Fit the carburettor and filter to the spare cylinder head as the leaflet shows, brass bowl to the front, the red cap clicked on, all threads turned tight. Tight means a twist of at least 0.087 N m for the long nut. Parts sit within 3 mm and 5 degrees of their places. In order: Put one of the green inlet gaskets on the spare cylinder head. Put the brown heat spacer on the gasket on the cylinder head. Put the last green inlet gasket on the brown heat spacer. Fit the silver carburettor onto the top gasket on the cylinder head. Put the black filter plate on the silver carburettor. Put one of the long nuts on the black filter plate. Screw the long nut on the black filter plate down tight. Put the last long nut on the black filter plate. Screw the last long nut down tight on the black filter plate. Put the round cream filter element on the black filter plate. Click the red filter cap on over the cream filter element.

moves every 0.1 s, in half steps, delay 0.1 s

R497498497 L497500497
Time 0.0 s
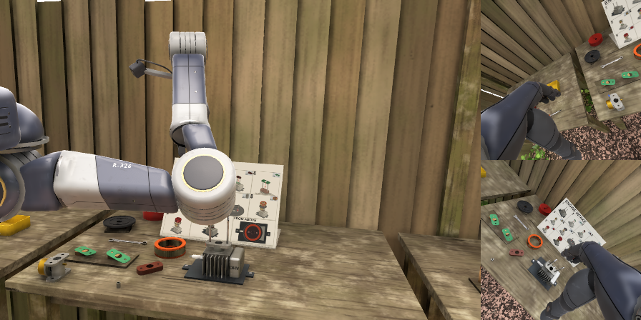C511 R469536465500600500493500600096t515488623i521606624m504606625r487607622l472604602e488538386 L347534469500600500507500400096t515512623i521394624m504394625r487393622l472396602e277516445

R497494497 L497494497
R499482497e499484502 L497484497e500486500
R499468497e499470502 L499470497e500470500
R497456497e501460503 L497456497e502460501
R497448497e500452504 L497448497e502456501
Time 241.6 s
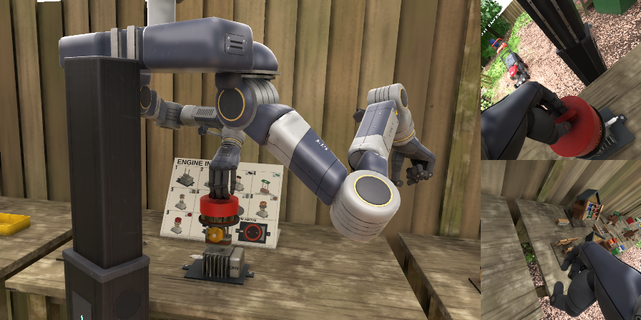C511 R602558473500600500587500549011t517529607i518566608m506544574r490540566l479539559e552548400 L487576510499600497529503596010t515467624i522442626m504442625r487443622l472445609e438527582

L497516501
L496510500
hold
Lt499473489i498518492
hold
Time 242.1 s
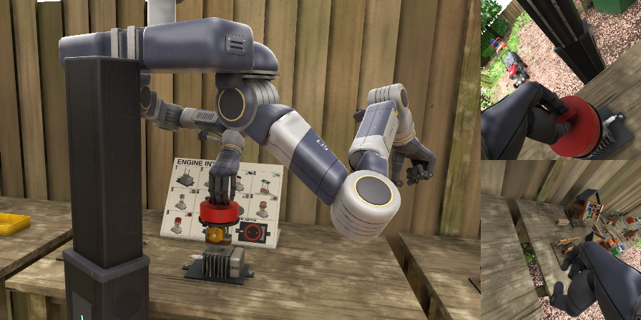C511 R602558473500600500587500549011t517529607i518566608m506544574r490540566l479539559e552548400 L487580510499600497529503596010t515467624i522442626m504442625r487443622l472445609e438528582

hold
hold
hold
L496500500
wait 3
L496502498502496501500
L497506497503494499500
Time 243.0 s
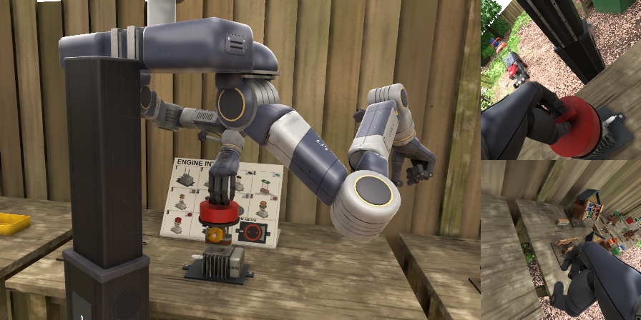C511 R602558473500600500587500549011t517529607i518566608m506544574r490540566l479539559e552548400 L487580510499600497528503596010t515467624i522442626m504442625r487444622l472445609e438528582

L499508497501496498500
L498510499
L496514500
L496520500
L497526501
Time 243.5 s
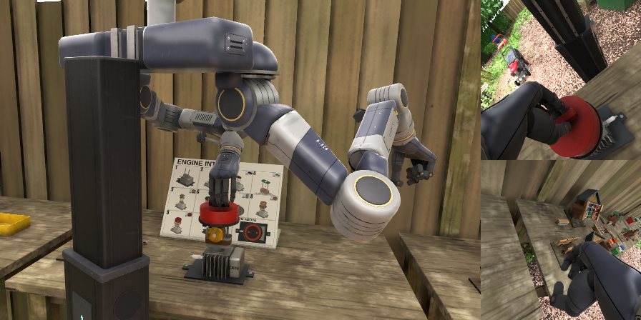C511 R602558473500600500587500549011t517529607i518566608m506544574r490540566l479539559e552548400 L487581510500600498525502597010t515467624i521442625m504443625r487444622l472445609e437529582

L496530500t503472489i499515494r500504499
L496532500
hold
L496524500
L496516500
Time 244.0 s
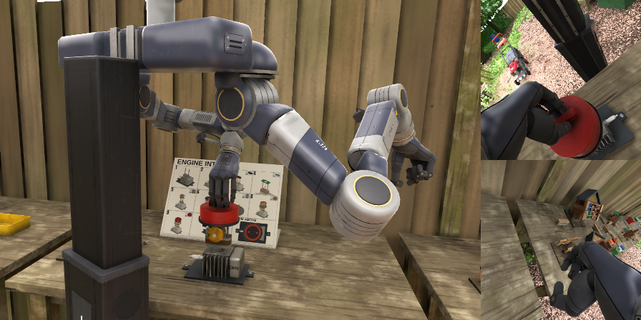C511 R602558473500600500587500549011t517529607i518566608m506544574r490540566l479539559e552548400 L487581509500600499525501597010t516468624i522442625m504443625r487444622l472445609e437529582

L495508502e501500498
L496502500
L496502500
hold
hold
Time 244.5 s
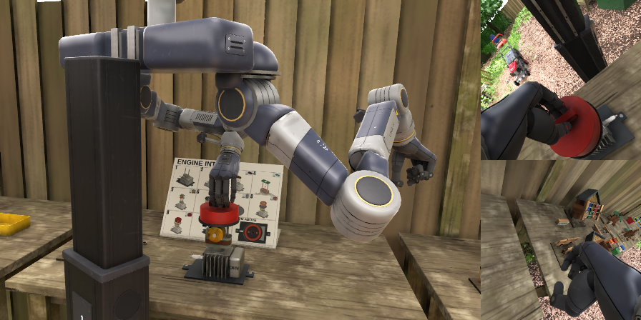C511 R602558473500600500587500549011t517529607i518566608m506544574r490540566l479539559e552548400 L487581509500600498526502597010t516467624i522442626m504443625r487444622l472445609e437528582

hold
Lt502475491i498514495m500506497
L496500500t501481494i498510496m500504498
L496498500t500485495i499508497m500503498r501503499
L496494500t500489497i500507498m501502499
L496492500t500491497i500506498
L496490500t500493498i499505498m500502499r500503499
L496490500t500493498m500502499
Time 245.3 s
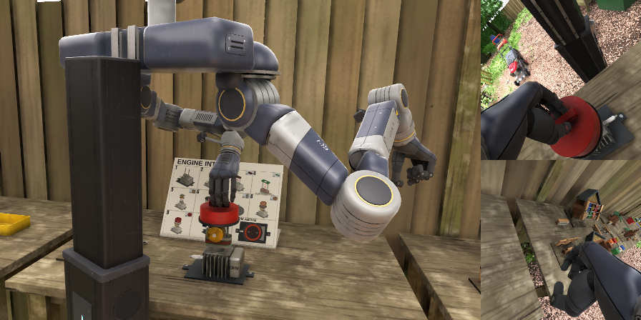C511 R603558473500600500587500549011t517529607i518566608m506544574r490540566l479539559e552548400 L487581510499600498526502597012t515468624i521441626m504442625r487443622l472445609e437528582

Lt500494499i500504499r500502499
hold
Lt500495499m500501499
Lt500496499i500503499m500501500
Lt500499500i500501500r500501500
Lt500501500i500499500m500499500r500499500l500499500
Lt500502500i500498500m500498500r500498500l500497500
Lt500503500i500497500m500496500r500496500l500496500
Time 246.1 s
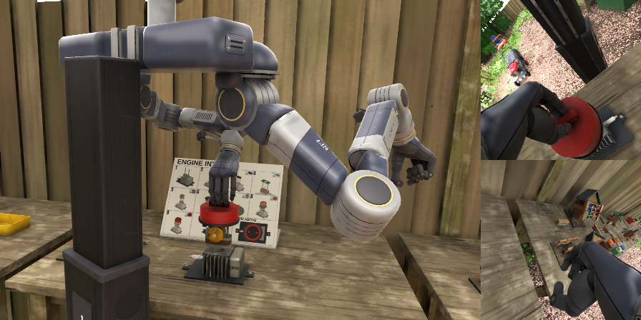C511 R602558473500600500587500549011t517529607i518566608m506544574r490540566l479539559e552548400 L487580510500600498526502597015t515470625i522440626m504441626r487442622l472445609e437528582

Lt500504500i500496500m500495500r500495500l500495500
Lt500509500i500489500m500489500r500487499l500485500
Lt500506499i500491499r501490499l500487500
Lr501492499l500490500
Ll500495500
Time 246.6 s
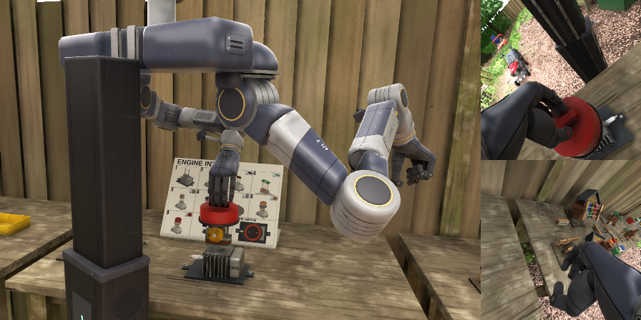C511 R602558473500600500587500549011t517529607i518566608m506544574r490540566l479539559e552548400 L487580510500600498526502597034t515478625i522429626m504429626r487430621l472429609e437528582

hold
hold
L496498498
L496484498t500499500
L497470503500498500500
L485466524500490500500
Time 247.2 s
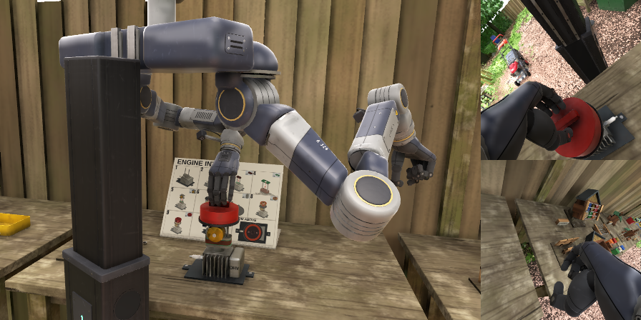C511 R602558473500600500587500549011t517529607i518566608m506544574r490540566l479539559e552548400 L487577510500600498525502597034t515478624i522428625m504428626r488428621l472426609e437527582

L474464547500480500500e432478513
L464466565500474500500e407476511
L460468574500470500500e397478502
L461468577500468500500
L462468575500468500500
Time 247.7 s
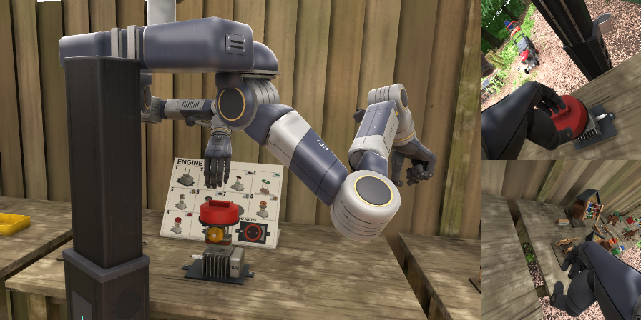C511 R602558473500600500587500549011t517529607i518566608m506544574r490540566l479539559e552548400 L479568526500600498503502600034t515477624i522428625m504428626r488428621l472426609e412521584

L463470573501468503500
L464472570501470503500e425484477
L472478557500476500500e439482479
L479484541500484500500
L489490521502492501500
